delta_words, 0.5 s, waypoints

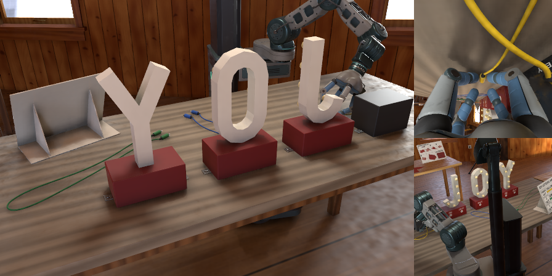R 431 572 1266, -56 74 -36, -7 -47 -88, 33, tips 0 -25 157, 25 0 157, 0 27 157, -27 0 158. Base. Camera 599, -1 47 88, 100 3 0

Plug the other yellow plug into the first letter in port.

R down 3 tipaway 0 close 16t500506501i495500501m500490500r510500500 B500500500
